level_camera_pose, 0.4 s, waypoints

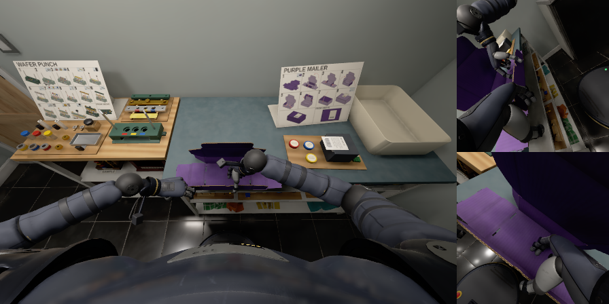R 19 635 256, -16 90 -41, -17 38 91, 65, tips 14 6 125, 24 88 125, 6 85 125, -10 40 66, -22 39 60. L -189 644 197, 4 100 8, -98 5 -18, 50, tips 15 -14 124, 24 -79 125, 6 -80 125, -10 -41 66, -21 -39 60. Base. Head 0 57. Camera 1548, 0 84 55, 100 0 0
R505659314484590459483538591065t500500500i500500500m500500500r500500500l500500500 L453661299504600508402505482050t500500500i500500500m500500500r500500500l500500500 B500500500 E500500

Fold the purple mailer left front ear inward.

R505661315484589458483540590057t501505500i499496500m500497500r500501497l501500498 L454661313505600500402505483050
